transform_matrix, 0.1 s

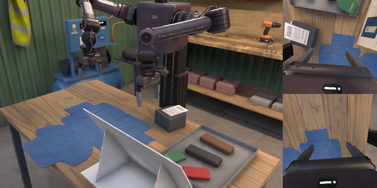R 450 -167 182, 0 -5 -100, -100 4 0, 110. L 445 288 182, 0 5 -100, 100 6 0, 110. Base. Camera 1174 979 666, -64 -65 -41, -71 70 1
right matrix: -0.043 -0.999 -0.001 0.450 -0.998 0.043 -0.051 -0.167 0.051 -0.001 -0.999 0.182; gripper: 0.110
left matrix: -0.062 0.998 0.001 0.445 0.997 0.062 0.052 0.288 0.051 0.005 -0.999 0.182; gripper: 0.110
base: 0.000 0.000 0.000

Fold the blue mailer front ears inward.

right matrix: -0.043 -0.999 -0.001 0.450 -0.998 0.043 -0.051 -0.167 0.051 -0.001 -0.999 0.164
left matrix: -0.062 0.998 0.002 0.445 0.997 0.062 0.052 0.288 0.052 0.005 -0.999 0.164
